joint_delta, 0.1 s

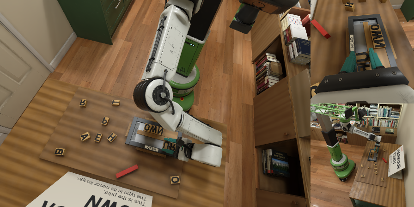R joints -6 77 -125 92 81 -103 -3, 723 187 63, 10 -73 -67, -96 -25 14, 41. Torso joints 574. Base. Camera 862 155 794, -38 -16 -91, -49 87 6

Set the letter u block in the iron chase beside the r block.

R497495499489496504494490 B500500500
